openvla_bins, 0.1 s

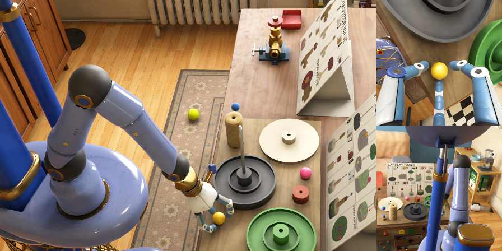R 83 262 1510, 46 62 63, 45 45 -77, 47, tips 0 -32 146, 27 16 147, -27 16 147. Base. Camera 1311, -13 -69 -71

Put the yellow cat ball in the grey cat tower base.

128 128 128 128 128 128 85 128 128 128 128 128 128 128 128 128 128 128 128
